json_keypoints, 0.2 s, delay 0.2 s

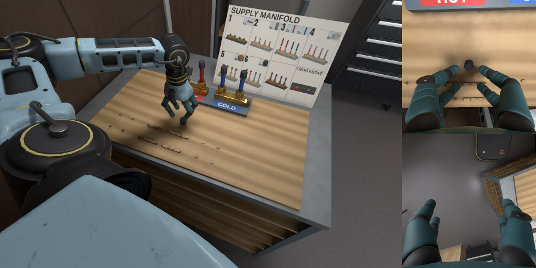R 447 -320 360, 0 0 -100, 0 100 0, 112, tips 19 -66 131, 19 66 131, -19 66 131, -19 -66 131. L 393 421 77, 1 0 -100, 34 -94 0, 32, tips 18 24 131, 19 -24 131, -19 -24 131, -19 23 131. Base. Head 44 53. Camera 106 52 563, 44 42 -80, 69 -72 0
{"right": {"points": [447.0, -319.7, 480.3, 446.6, -385.7, 360.3, 446.6, -254.0, 360.2], "thumb": [18.6, -65.9, 131.1], "index": [18.6, 65.8, 131.2], "middle": [-18.6, 65.8, 131.2], "ring": [-18.6, -65.8, 131.2]}, "left": {"points": [392.3, 420.7, 197.0, 402.1, 396.7, 76.9, 384.2, 445.8, 77.0], "thumb": [18.0, 24.1, 131.2], "index": [18.6, -24.4, 131.3], "middle": [-18.6, -23.8, 131.1], "ring": [-18.6, 23.2, 130.6]}, "base": [0.0, 0.0, 0.000], "head": [0.763, 0.922]}

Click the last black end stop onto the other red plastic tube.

{"right": {"points": [446.9, -319.7, 480.2, 446.7, -385.6, 360.2, 446.7, -253.9, 360.2], "thumb": [18.6, -65.8, 131.2], "index": [18.6, 65.7, 131.2], "middle": [-18.6, 65.7, 131.2], "ring": [-18.6, -65.7, 131.2]}, "left": {"points": [381.3, 417.3, 178.3, 391.1, 392.5, 58.5, 372.8, 441.2, 58.2], "index": [18.6, -24.5, 131.2], "middle": [-18.6, -23.6, 130.6], "ring": [-18.6, 22.7, 130.5]}}
